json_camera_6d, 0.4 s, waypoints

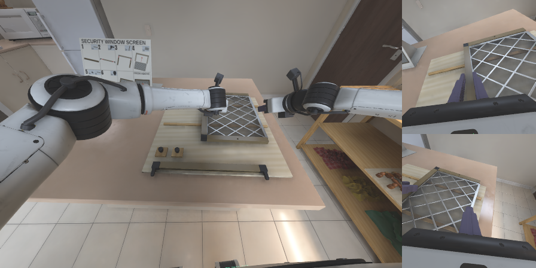R 268 -112 595, -13 -8 99, 99 -12 12, 0. L 21 -125 645, -8 -10 99, 99 13 9, 23. Base. Head -5 45. Camera 1316, 0 -71 -71
{"right": {"position": [0.268, -0.112, 0.595], "rotation": [-0.109, -0.990, -0.093, 0.985, -0.120, 0.121], "gripper": 0.000}, "left": {"position": [0.021, -0.125, 0.645], "rotation": [0.141, -0.986, -0.086, 0.987, 0.133, 0.092], "gripper": 0.023}, "base": [0.000, 0.000, 0.000], "head": [-0.087, 0.786]}

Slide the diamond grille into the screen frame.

{"right": {"position": [0.203, -0.058, 0.538], "rotation": [-0.359, -0.919, -0.166, 0.831, -0.395, 0.392], "gripper": 0.036}, "left": {"position": [0.020, -0.125, 0.645], "rotation": [0.114, -0.989, -0.089, 0.992, 0.109, 0.062], "gripper": 0.000}, "base": [0.001, 0.000, 0.000], "head": [-0.084, 0.786]}
